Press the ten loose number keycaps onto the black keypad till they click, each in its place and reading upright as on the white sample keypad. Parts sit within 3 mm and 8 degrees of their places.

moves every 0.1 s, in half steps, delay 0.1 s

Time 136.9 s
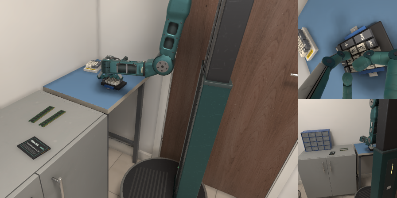C532 R462649548495581559506559419010t500499653i517510612m483510612e528597486

R500534503
Rt500501500
hold
hold
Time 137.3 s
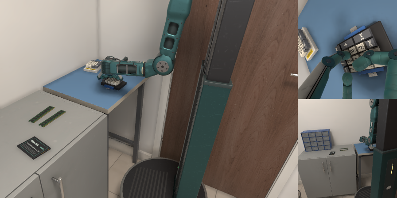C532 R463649548495581559506559420011t500499653i517510612m483510612e528597486

R500512506t500502500
R500496503
R505488503t500503500
R512486498
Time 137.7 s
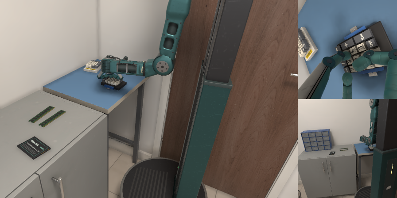C532 R463648548496582557506557418010t500501653i517510612m483510612e529597486

R521492490t500500499
R524500488t500499500
R516510491
R506518498
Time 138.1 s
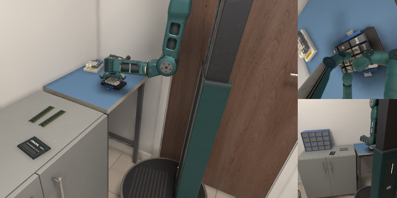C532 R467648547496582557506557418010t500500653i517510612m483510612e533597485

R500522500
R500524500
R500526500
hold
